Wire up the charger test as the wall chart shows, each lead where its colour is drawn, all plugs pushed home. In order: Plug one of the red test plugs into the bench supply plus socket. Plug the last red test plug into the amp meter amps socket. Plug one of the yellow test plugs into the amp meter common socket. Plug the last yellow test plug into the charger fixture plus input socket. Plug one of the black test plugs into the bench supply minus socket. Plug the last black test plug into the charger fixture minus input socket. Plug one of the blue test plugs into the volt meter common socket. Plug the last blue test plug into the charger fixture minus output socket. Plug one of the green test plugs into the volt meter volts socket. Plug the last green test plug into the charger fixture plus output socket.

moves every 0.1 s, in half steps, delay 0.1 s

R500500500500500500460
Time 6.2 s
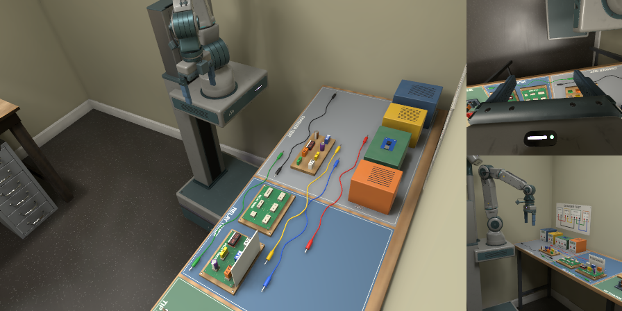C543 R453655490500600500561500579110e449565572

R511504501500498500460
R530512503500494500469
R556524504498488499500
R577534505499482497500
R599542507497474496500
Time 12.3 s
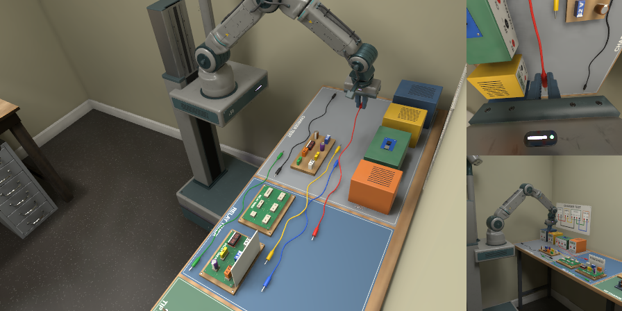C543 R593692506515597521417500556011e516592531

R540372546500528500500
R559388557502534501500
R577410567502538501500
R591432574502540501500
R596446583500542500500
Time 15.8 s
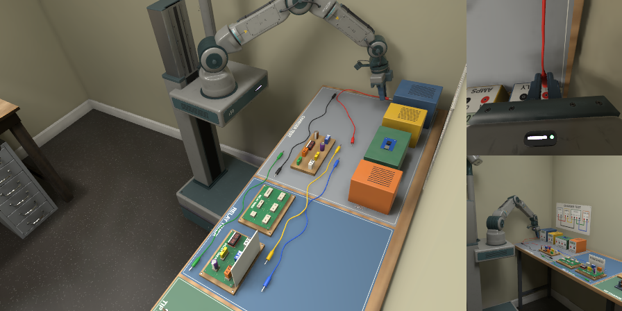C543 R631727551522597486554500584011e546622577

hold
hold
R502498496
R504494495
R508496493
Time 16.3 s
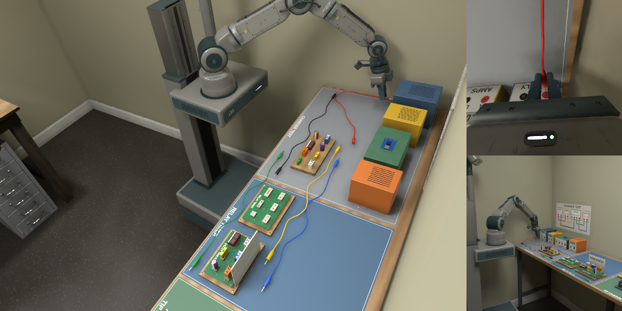C543 R631727551522597486554500584011e546622577

R508498493
R510500494
R510498494
R508500493
R510500494
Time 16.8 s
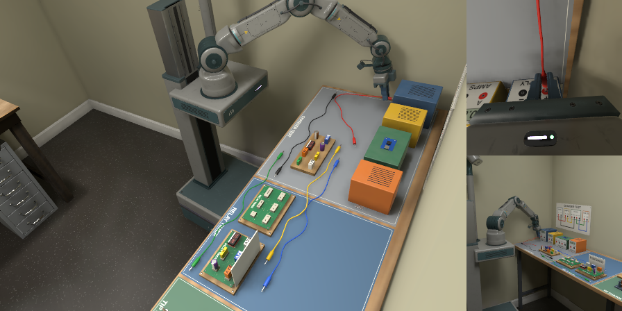C543 R633727549521597486554500584011e547624575

R510500494
R511500492
R511500490
R514500489
R513500491
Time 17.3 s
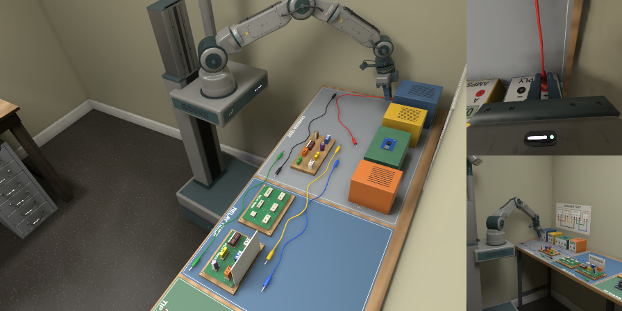C543 R635727548521597486554500584011e548627574

R513500491
R514500489
R517500488
R519500487
R520500485
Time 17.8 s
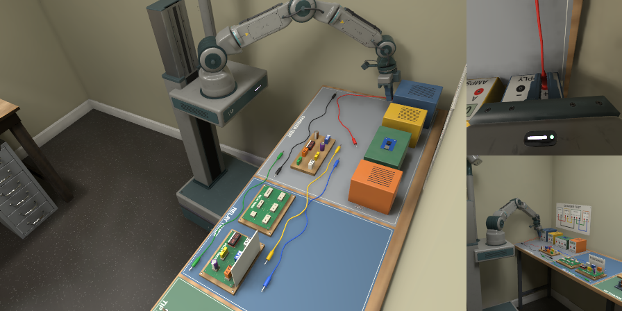C543 R637727547520597487555500584011e549629573

R518500484
R523500484
R504502497499500497500
hold
hold
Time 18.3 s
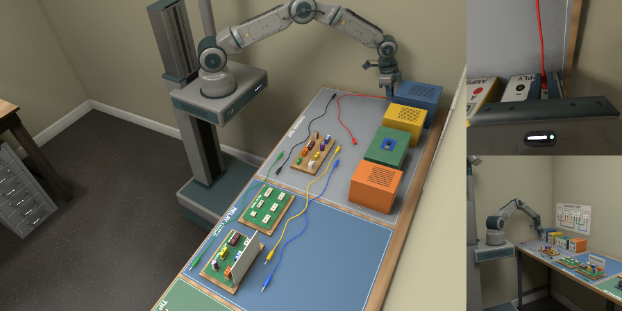C543 R637726547519597487554500584011e549628572

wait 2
R504502495
R502500496495502496500
R499500497
R496500498497500496500
hold
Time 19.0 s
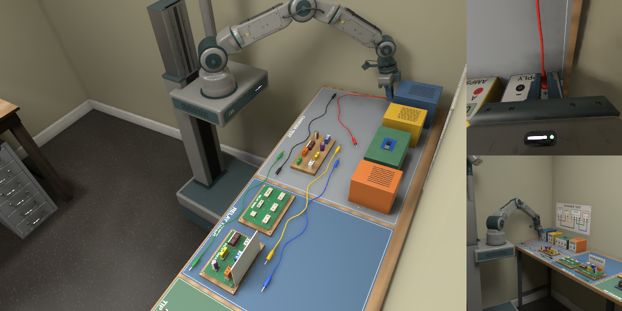C543 R637727547521597486555500584011e548628573

hold
R500498500500500500500
hold
hold
hold
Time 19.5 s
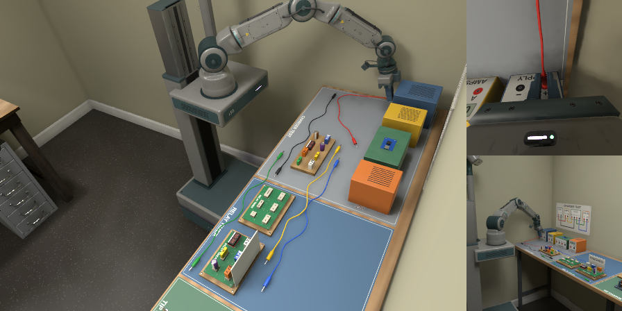C543 R637727547521597486555500584011e548628573

R498498499500500500524
hold
hold
hold
hold
R494490504
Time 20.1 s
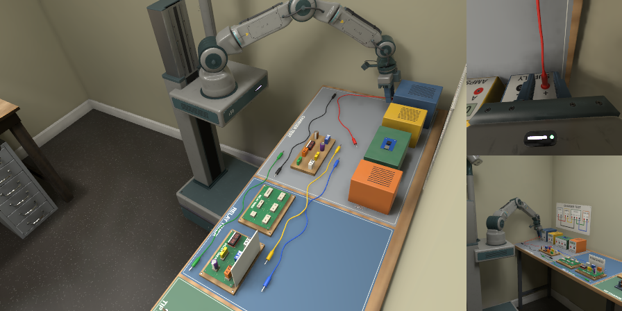C543 R636726548521597486554500584035e548627573

R485474508498500499500
R476456509499504497500
R469450505500508500500
R455454483500518500500
R437462455500528500500
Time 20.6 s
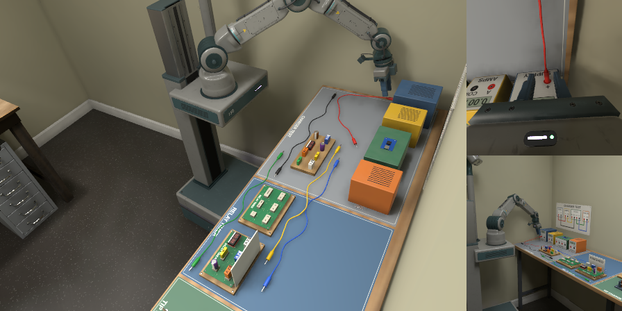C543 R630717548521596485559500581035e543616576

R418474421500540500500
R408484399500550500500
R405496387499558502500
R406502385501560503500
R406512385501560503500
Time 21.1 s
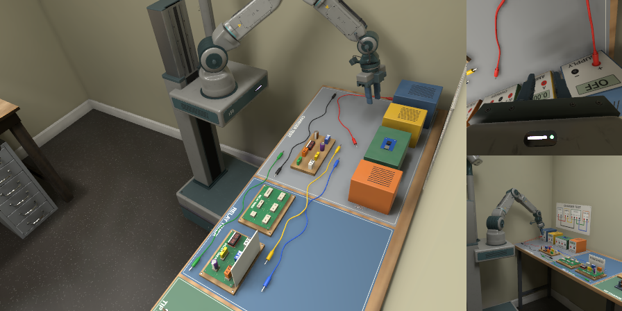C543 R608713524513597477588500548035e537606573

R406518385500560500500
R419530400498552499500
R433542417500542500500e516524475
R455554446499528502500e523534480
R476560471499520502500e524540487
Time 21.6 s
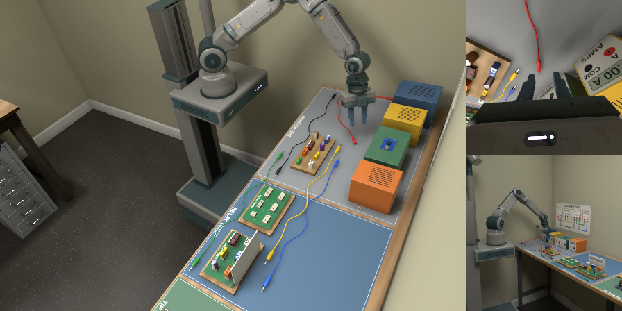C543 R589722501502597474600500509035e539609565

R493556492e522536491
R499546497500504500500e516530494
R500530500
hold
hold
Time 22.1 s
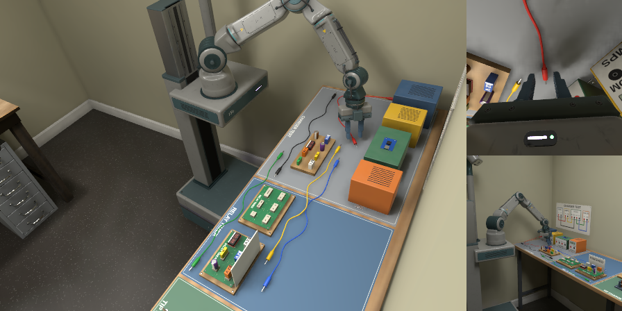C543 R588732500501596474600500504035e543615564

R500498500
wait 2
R500502500
R500508500
R501514498
R501518498501502498500
